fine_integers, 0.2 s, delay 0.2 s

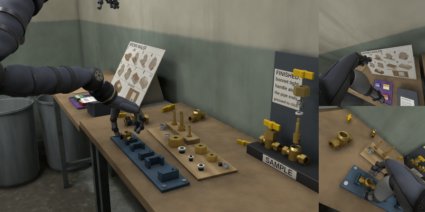R 223 -406 45, 4 1 -100, 82 -57 3, 52, tips 14 13 124, 24 80 125, 6 80 125, -10 41 65, -21 40 59. L 580 -94 427, 0 0 -100, -100 0 0, 96, tips 15 12 123, 21 -106 124, 4 -106 125, -13 -107 122, -28 -104 102. Base. Camera -624 -1000 448, 83 47 -30, 48 -88 -3
22291,-40605,4467,27706,14539,636,5162,1444,1317,12399,2387,7969,12547,622,7989,12520,-1009,4081,6506,-2135,3958,5896,58044,-9355,42727,22222,-22204,-11,9600,1508,1198,12309,2108,-10568,12423,400,-10622,12529,-1252,-10687,12156,-2814,-10439,10221,0,0,0

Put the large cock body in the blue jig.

24806,-39547,7877,26112,17383,530,5121,1452,1327,12401,2348,8023,12543,672,7991,12520,-1015,4032,6524,-2120,3911,5948,58031,-9350,42733,22221,-22204,-7,9600,1508,1198,12309,2108,-10568,12423,400,-10622,12529,-1252,-10687,12156,-2814,-10439,10221,-2,0,0
